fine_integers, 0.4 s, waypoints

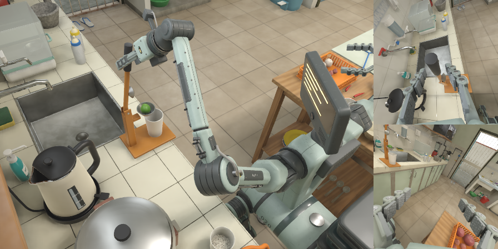R 244 -270 282, 86 42 -29, 48 -86 18, 116. L 513 474 392, 69 22 -69, 14 -98 -17, 52. Camera -146 754 906, 53 -40 -75, -57 -82 3
24416,-27016,28247,-22805,-7600,-17662,11599,51316,47387,39183,-27090,-958,-11124,5194

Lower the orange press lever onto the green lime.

24409,-27009,28252,-22801,-7606,-17659,11600,52266,47511,39251,-27086,-960,-11158,1601
